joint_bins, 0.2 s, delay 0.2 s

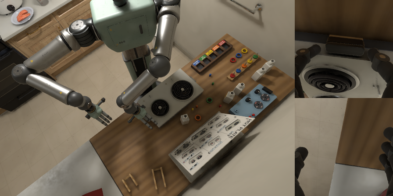R joints 94 70 -111 125 -75 -9 105, 388 -343 183, 0 0 -100, 78 62 0, 115, tips 0 -67 145, 23 66 147, 0 66 147, -23 66 147. L joints 87 -21 -129 70 -68 13 -154, 432 -69 74, -3 25 -97, -92 -38 -7, 72, tips 0 47 145, 23 -103 128, 0 -44 147, -23 -103 128. Torso joints 916. Base. Camera 826 -4 1204, -41 -1 -91, 26 96 -13

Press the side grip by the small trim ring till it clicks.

128 128 128 128 128 128 128 232 128 128 128 128 128 128 128 128 128 128 128 128 128 128 128 128 128 128 128 148 128 128 128 128 128 128 128 128 128 128 128 128 128 128 128 128
